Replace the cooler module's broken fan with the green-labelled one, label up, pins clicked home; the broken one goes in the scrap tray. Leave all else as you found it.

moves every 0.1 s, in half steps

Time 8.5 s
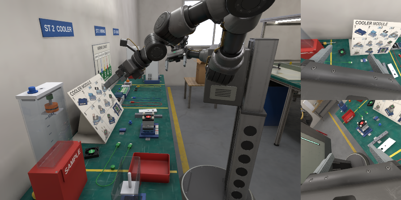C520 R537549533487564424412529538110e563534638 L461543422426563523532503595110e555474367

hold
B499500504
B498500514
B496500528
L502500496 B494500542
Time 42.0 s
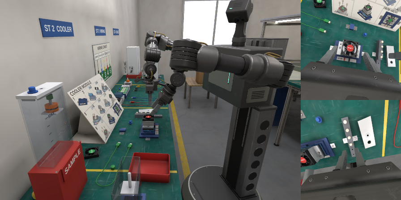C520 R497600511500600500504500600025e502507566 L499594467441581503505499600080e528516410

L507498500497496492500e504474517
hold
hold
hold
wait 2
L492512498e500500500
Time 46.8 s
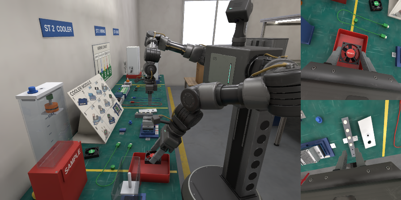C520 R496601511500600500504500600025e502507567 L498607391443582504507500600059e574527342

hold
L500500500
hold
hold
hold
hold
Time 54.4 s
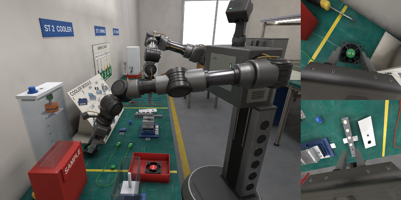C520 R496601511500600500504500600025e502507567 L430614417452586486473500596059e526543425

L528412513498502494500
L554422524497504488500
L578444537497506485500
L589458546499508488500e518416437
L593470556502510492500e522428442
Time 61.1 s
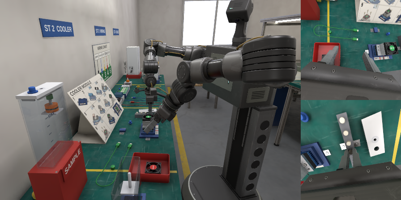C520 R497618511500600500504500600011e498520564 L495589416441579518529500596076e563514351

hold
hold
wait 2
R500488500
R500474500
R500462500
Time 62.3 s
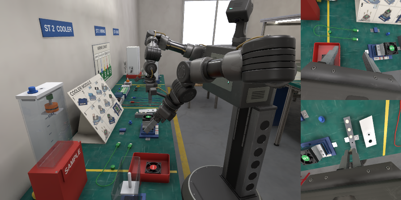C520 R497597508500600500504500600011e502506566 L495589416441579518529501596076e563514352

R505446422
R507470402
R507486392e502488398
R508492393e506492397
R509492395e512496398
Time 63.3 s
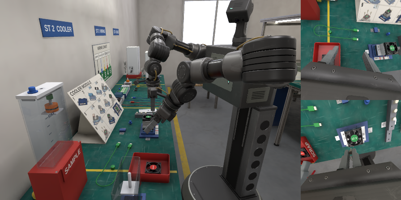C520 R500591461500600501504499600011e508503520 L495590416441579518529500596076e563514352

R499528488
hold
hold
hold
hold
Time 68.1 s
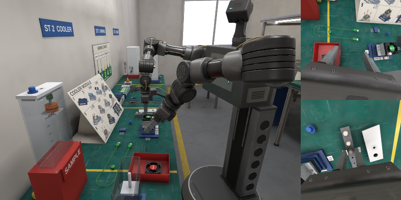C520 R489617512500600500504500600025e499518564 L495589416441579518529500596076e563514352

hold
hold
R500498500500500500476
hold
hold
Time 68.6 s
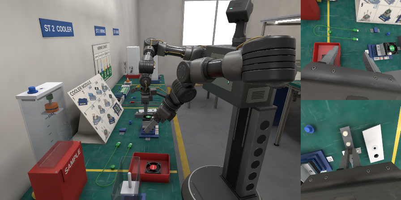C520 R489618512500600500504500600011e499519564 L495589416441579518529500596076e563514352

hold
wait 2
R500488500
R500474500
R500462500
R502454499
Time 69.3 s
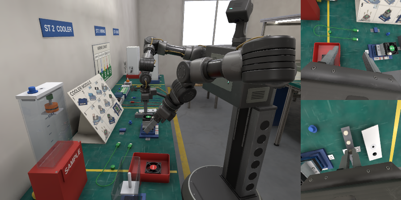C520 R489614512500600500504500600011e499516565 L495589416441579518529500596076e563514352

R502434499
R499416496
R499412477
R498420451e513444458
R499446423e506460426
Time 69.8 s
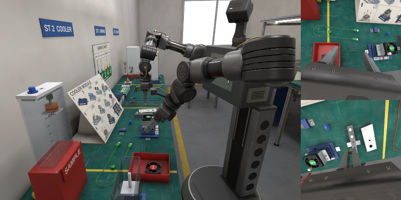C520 R489595507500600500504500600011e502504563 L495589416441579518529501596076e563514352

R498470403
R497488394
R495492392
R497494394
R498494396
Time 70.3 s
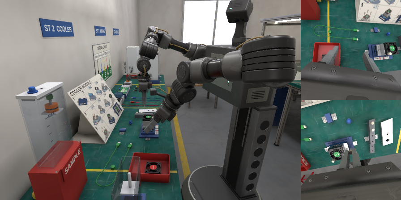C520 R488590482500600500504500600011e503502538 L495589416441579518529501596076e563514352

R498496396
R497500401
R497516430
R499530462
R499528488
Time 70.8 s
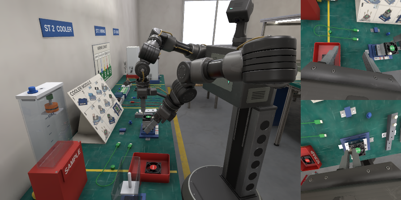C520 R488593462500600501504499600011e507506518 L495590416441579518529500596076e563514352

hold
hold
hold
hold
hold
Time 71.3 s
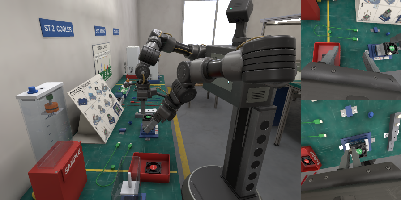C520 R488594461500600500504500600011e507507517 L495589416441579518529500596076e563514352

hold
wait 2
R500508500
R502516499
R502528499e498512497
R502534499
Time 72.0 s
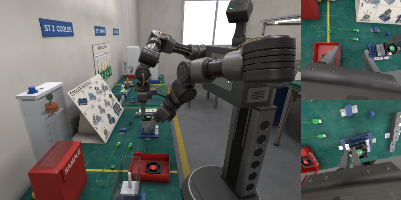C520 R488597461500600500504500600011e507509517 L495589416441579518529500596076e563514352

R501538502
R501538502
R500528500
hold
hold
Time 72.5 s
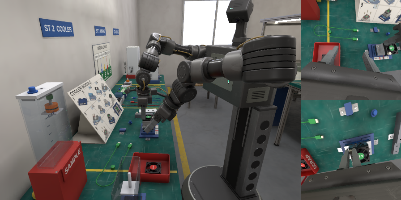C520 R488602461500600500504500600011e506512516 L496589416441579518529501596076e563514352

R503506501
R503502501500500500514
R503500501
hold
R500498500
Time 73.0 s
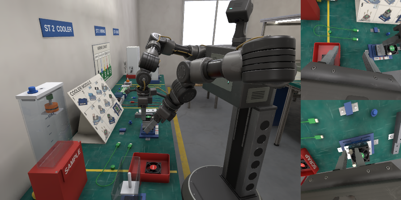C520 R488602461499600500504500600025e506512517 L495589416441579518529500596076e563514352

R500496500
R500486500
R499472506
R496464529
R494468559
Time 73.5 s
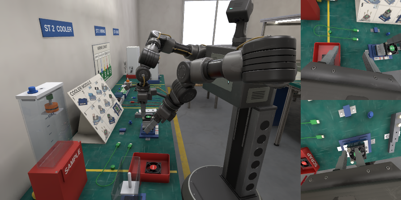C520 R488597465499600500504500600025e506508519 L495589416441579518529500596076e563514352

R490484589
R488498604
R489508609e483492600
R489512609
R489516606
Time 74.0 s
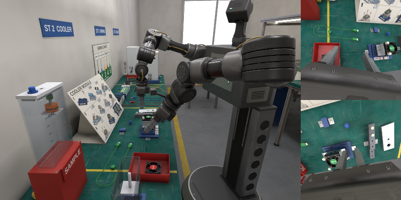C520 R485597490499600500504500600025e501505543 L495589416441579518529500596076e563514352

R489522606
R488538602
R491554590
R492568560
R496572534502500499500e491542516
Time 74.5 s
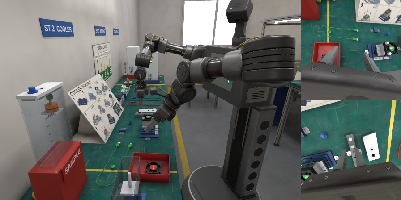C520 R482609511500600500504500600025e500512563 L495589416441579518529501596076e563514351

R499564510e492534498
R499548503
R500526500
hold
hold
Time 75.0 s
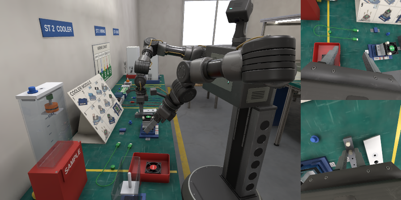C520 R482618512500600500504500600025e498518562 L495589416441579518529500596076e563514352

R500498500500500500476
hold
hold
R500500500
hold
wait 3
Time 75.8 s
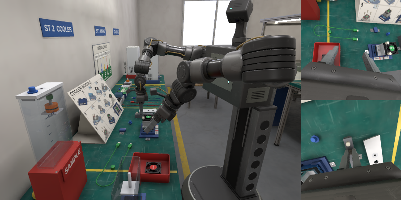C520 R482618512500600500504500600010e498518562 L495589416441579518529500596076e563514352

R500488500
R500474500
R500462500
R503454501
R502432499
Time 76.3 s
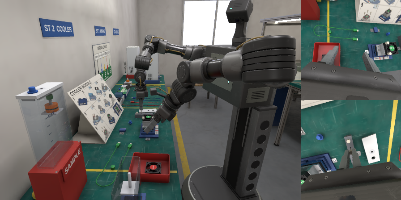C520 R482610512500600500504500600010e500514563 L495589416441579518529500596076e563514352

R503412493
R512408475500500500500
R524420450
R538446424e508460440
R544472408e504474420
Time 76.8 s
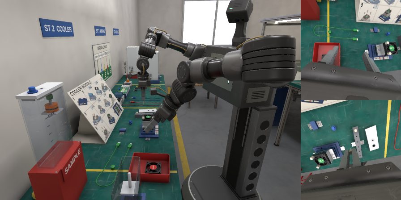C520 R488591501500600500504500600010e503502558 L495589416441579518529501596076e563514352

R548488398
R546490400
R549492400
R548498406
R534516432
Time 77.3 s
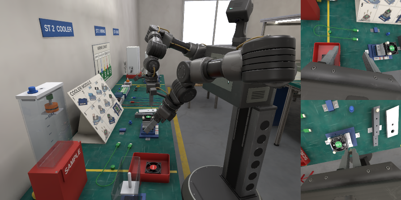C520 R499590477500600501504499600010e504500536 L495589416441579518529500596076e563514352

R518532462
R506526487
R502512499
hold
hold
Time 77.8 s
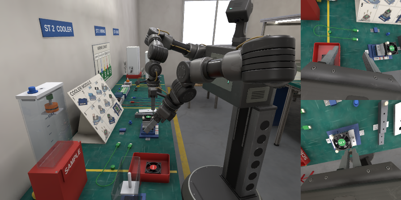C520 R501594474500600500504500600010e504504531 L495589416441579518529501596076e563514352

hold
hold
hold
hold
hold
R499508498
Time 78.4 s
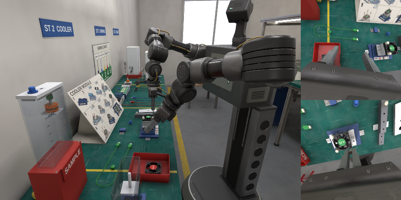C520 R501594474500600500504500600010e504504531 L495589416441579518529500596076e563514352

R499518498
R502530499
R500534500
R501538502
R500538500
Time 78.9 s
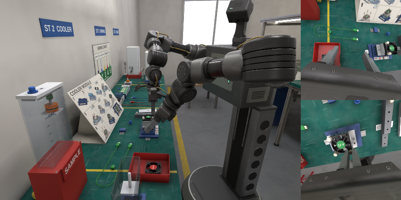C520 R501601473500600500504500600010e503508530 L496589416441579518529501596076e563514352

R500528500
hold
hold
R500506500e502496499
R500502500500500500514
R500500500
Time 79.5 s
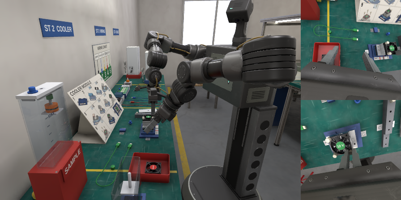C520 R501602473500600500504500600011e503509529 L495590416441579518529500596076e563514352

hold
hold
R501496502
R501486502
R498472504
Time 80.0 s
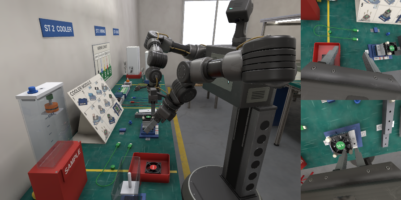C520 R501601473500600500504500600025e503508530 L495589416441579518529500596076e563514352

R486464522
R472466545
R456484568
R446500582
R442510587
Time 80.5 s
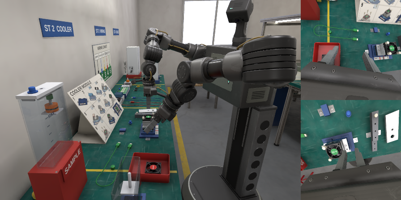C520 R493596485500600500504500600025e502504542 L495589416441579518529500596076e563514351

R444512586
R446516584e497506567
R446524582e498510562
R449540578e496522551
R456554568
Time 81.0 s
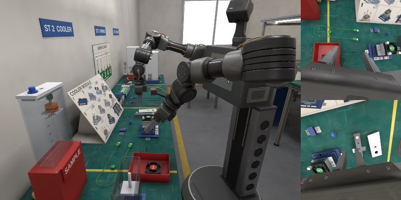C520 R479601506500600500504500600025e501507558 L495589416441579518529500596076e563514352

R472566545
R485570524
R496562508
R498546501500500500500
R501526497
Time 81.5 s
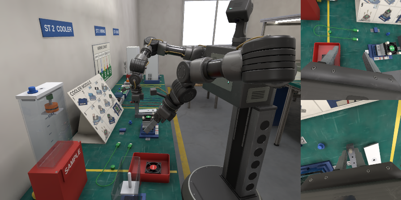C520 R475617512500600500504500600025e498518561 L495589416441579518529500596076e563514352

hold
R500500500
R501498502500500500476
hold
R500500500
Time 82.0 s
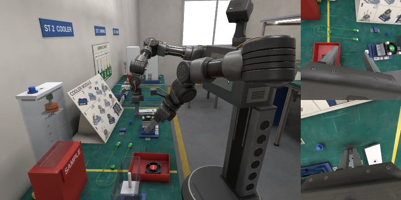C520 R475618512500600500504500600013e498519561 L495589416441579518529500596076e563514352

hold
hold
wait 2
R500488500
R500474500
R500460500
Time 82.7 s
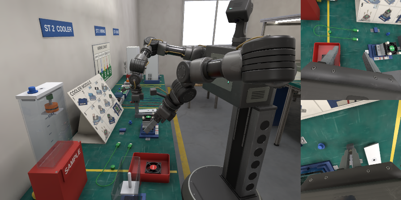C520 R475615512500600500504500600010e498517561 L495589416441579518529500596076e563514352

R502454499
R502434499
R502416496e517440503
R509410477
R518418452
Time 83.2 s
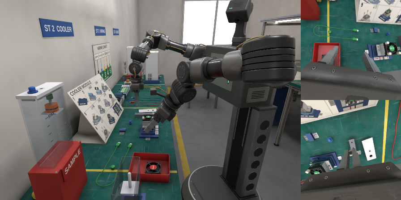C520 R476597509500600500504500600010e502506562 L495589416441579518529501596076e563514352

R527444425
R530470408
R533486398
R533490398
R535494397e510496411
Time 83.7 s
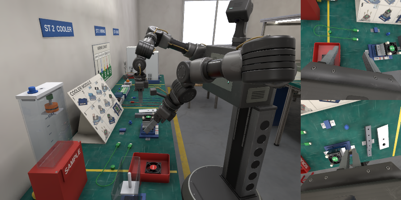C520 R484590486501600500504500600010e503501544 L495590416441579518529500596076e563514352

R534498403
R522514432
R513530465
R503528491
hold
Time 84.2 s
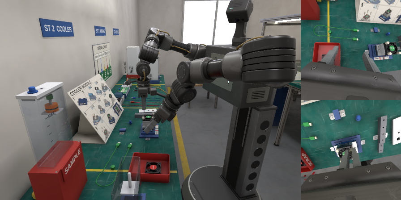C520 R488594474501600500504500600010e504504530 L495590416441579518529500596076e563514352

R500502500
hold
hold
hold
hold
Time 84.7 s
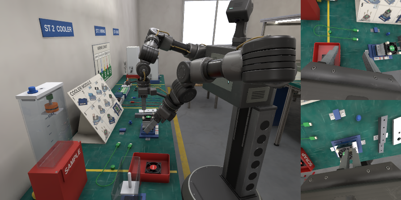C520 R488594474500600500504500600010e504504530 L495589416441579518529500596076e563514352

hold
hold
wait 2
R502508499
R503516498
R503528498
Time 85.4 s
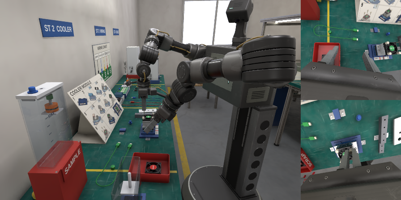C520 R489596474500600500504500600010e504505530 L495589416441579518529500596076e563514352

R500534500
R500538500
R501538502
R501528502
hold
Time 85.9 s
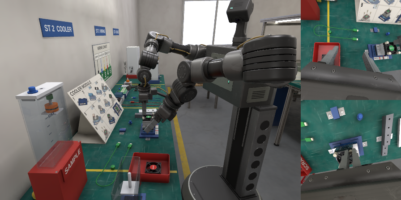C520 R488602474499600500504500600010e502510529 L496589416441579518529501596076e563514352

hold
hold
R502508499
R502502499500500500514
R502500499
hold
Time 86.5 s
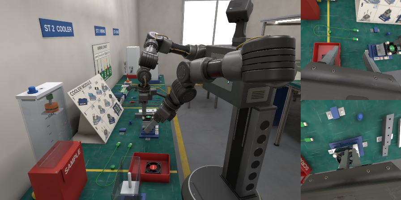C520 R488602474500600500504500600013e502510529 L495590416441579518529500596076e563514352

hold
R501496502
R501484502
R501466502500500500540
R509448506501500504540
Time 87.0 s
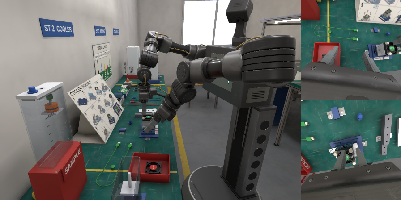C520 R489600474500600500504500600031e503508530 L495589416441579518529500596076e563514352

R518438512501500512540
R528446520501500523537e518442519
R534462525502500535500e526436509
R542474530502500539500e532432498
R543478532502500539500e533442485
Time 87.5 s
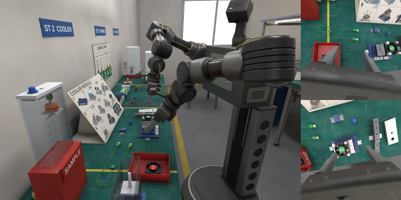C520 R496588479478598501504500600090e508494533 L495589416441579518529500596076e563514352

R544476530501500538500e539442472
R542478530501500538500e551438454
R537482526501500531500e552446448
R528486520503500522500
R514492510502500511500
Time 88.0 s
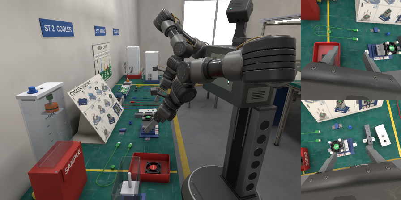C520 R505583485451587501504501600090e519481523 L496589416441579518529500596076e563514352

hold
hold
hold
hold
hold
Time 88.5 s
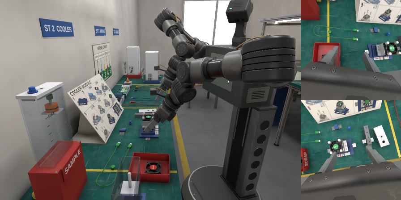C520 R506583486450587502504500600090e520480522 L495589416441579518529500596076e563514352

hold
R502500499
hold
hold
hold
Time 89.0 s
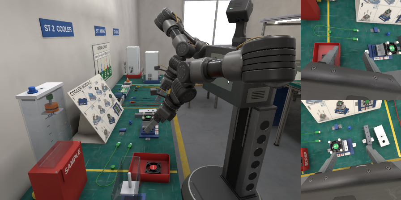C520 R506583486450587502504500600090e520480522 L495589416441579518529500596076e563514352

hold
hold
hold
hold
hold
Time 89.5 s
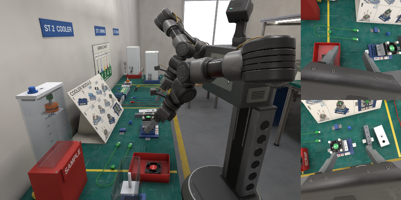C520 R506583486450587502504500600090e520480522 L495589416441579518529500596076e563514352

done
